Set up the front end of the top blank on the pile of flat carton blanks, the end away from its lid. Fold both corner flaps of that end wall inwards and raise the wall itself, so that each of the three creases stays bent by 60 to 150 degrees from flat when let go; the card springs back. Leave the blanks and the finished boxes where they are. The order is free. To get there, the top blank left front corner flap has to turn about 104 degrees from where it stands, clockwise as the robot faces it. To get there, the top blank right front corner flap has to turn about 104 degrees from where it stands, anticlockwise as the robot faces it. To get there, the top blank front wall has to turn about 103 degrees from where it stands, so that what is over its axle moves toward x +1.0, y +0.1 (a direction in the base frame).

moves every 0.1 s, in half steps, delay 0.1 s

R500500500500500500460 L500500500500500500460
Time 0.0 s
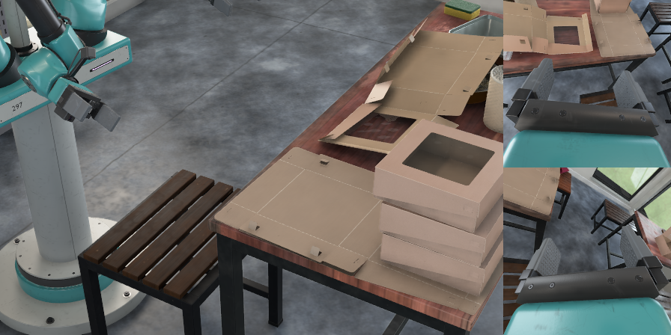C535 R418725616571522433459435436094 L495709724565536433427508433094

R506502497503500503460 L503502494500502500460
R514502495508502509460 L510506485503506500460
R526504492514502511460 L516510473507510502460
R533506491518502513460 L520514466507514502460
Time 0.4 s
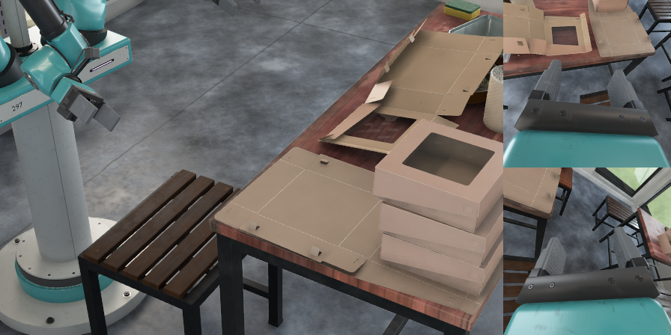C535 R421726615569529433461437433066 L497710721562538432424509436063

R537508486522504512460 L525516459507516502460
R544506485525504512460 L529518452510518502460
R551508484528504509460 L532520447514520500460
R555510482528506506461 L535522444516522499463
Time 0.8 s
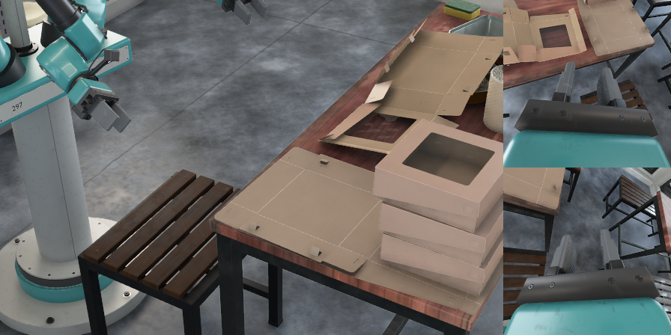C535 R431728612564547439464448423030 L504715711552544427416513448027

R558512480530508502500 L538524438516524499500
R564512477530508499500 L540526433520526497500
R567512477527510496500 L542526428521526493500
R571512478523514492500 L543528424523526492500
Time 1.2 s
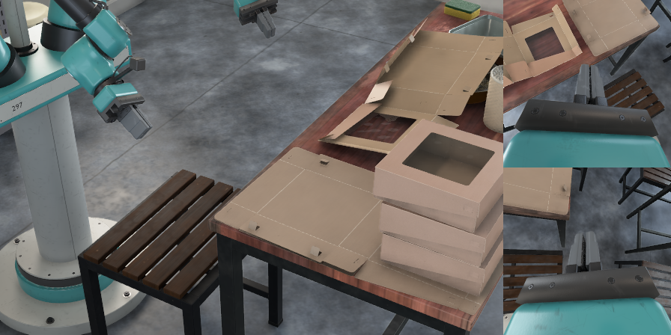C535 R443731608560558445459463416000 L511720698540553425409520465000

R574514475521516490500 L546530421524526490500
R575514474520518489500 L548530423526526489500
R577514473519520488500 L548530420527524485500
R577514476517520486500 L548530420529522481500
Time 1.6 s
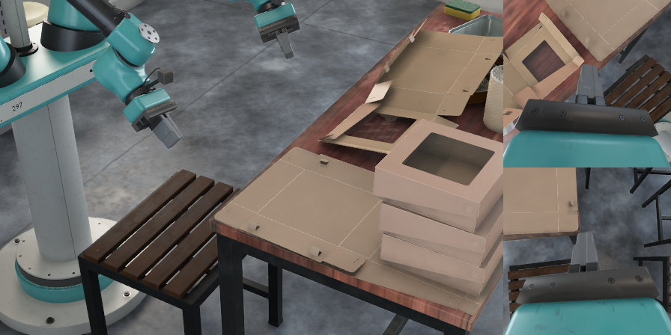C535 R461734602557562447444482419000 L523727679530565430406534491000

R575518474516520487500 L549532419527522479500
R574518475513522487500 L549530421526522481500
R572522474511524489500 L549532424526520481500
R570526477513524490500 L550534429524518482500
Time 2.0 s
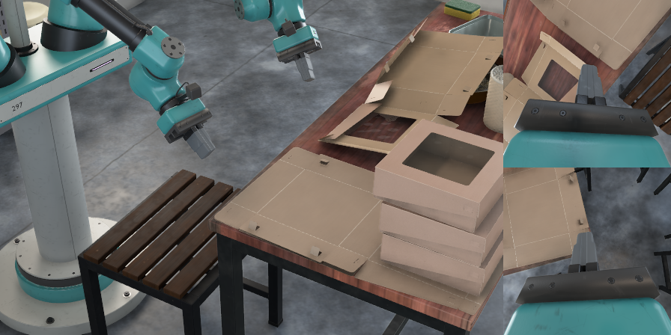C535 R478738597553563444430496429000 L533734661529574440413547515000

R565534478514524492500 L550540431524514482500
R560536478514522492500 L547542437527512482500
R554538481514518492500 L547544445527508482500
R547542482514518492500 L546548453524506482500
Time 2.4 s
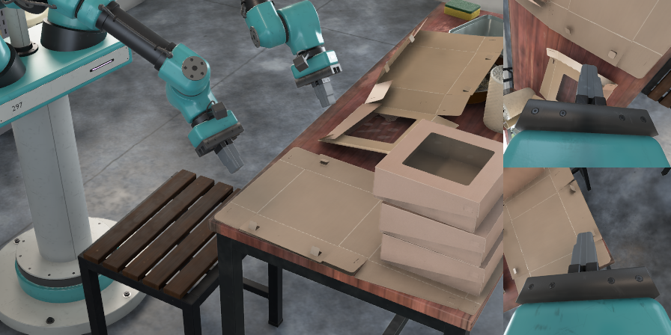C535 R490745593548566443420506440000 L542742649533581451421552532000

R538544485514516492500 L542548462521504482500
R533544488514512492500 L539546468521502482500
R528538489514508492500 L534542472520500483500
R527532490513506490500 L530540476516498485500
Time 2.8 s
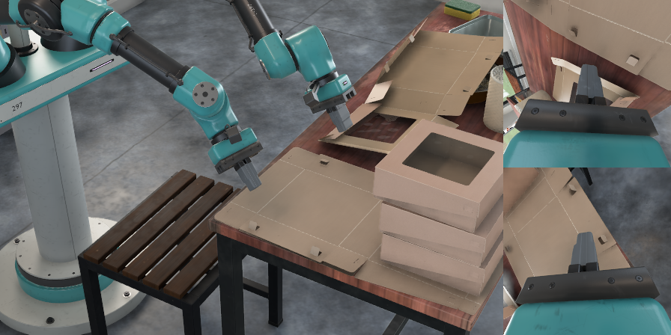C535 R498754590546570445415517450000 L551753641542583464429555543000

R523528492510506493500 L524532482511498486500
R517522495507504493500 L520524486509498489500
R510512496 L513514490506498494500
R504506499501500499500
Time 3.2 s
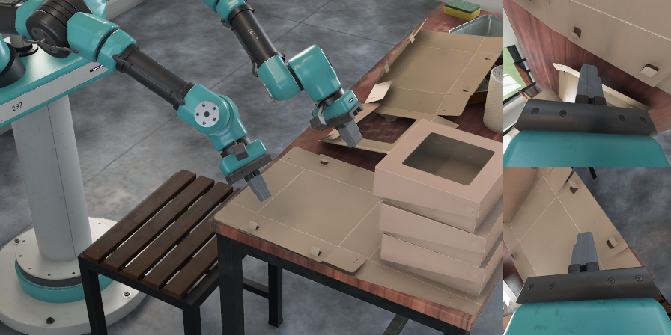C535 R503760588548571449414525455000 L556760637550582473433557548000

L500500500
hold
hold
R499506499 L506510500
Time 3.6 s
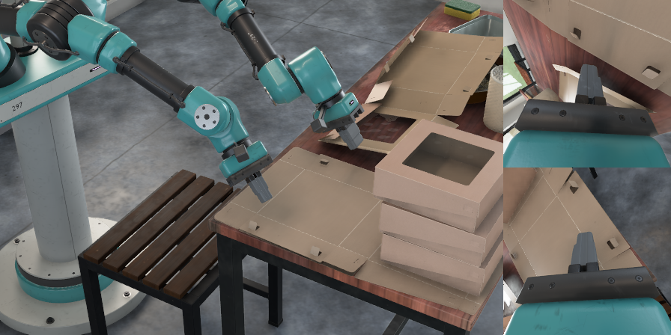C535 R503760589548571449414526455000 L556760637550582473433557547000

R499516499 L514522503
R500524500 L520534506
R501526501 L521536507
R500526500 L516536504
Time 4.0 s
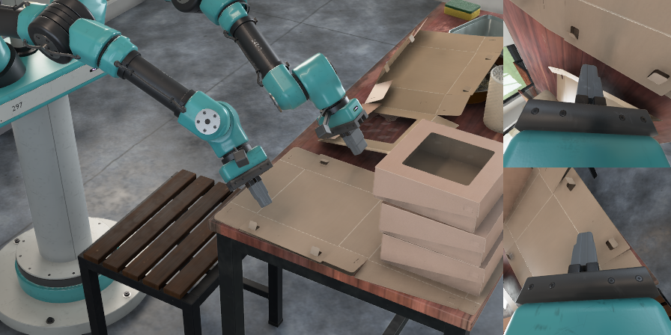C535 R503765589548571449414526455000 L560766638550582473433557547000

R500522500 L507526502
R500516500 L503518500
R500516500 L501516499
R500512500 L500510500
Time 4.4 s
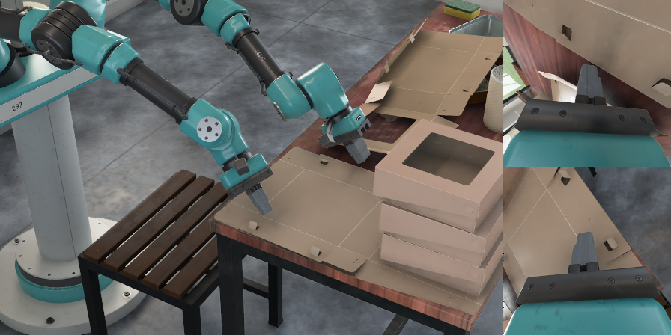C535 R503769589548571449414526455000 L561771638550582473433557547000

hold
hold
hold
L500502500
R500504500 L500504500
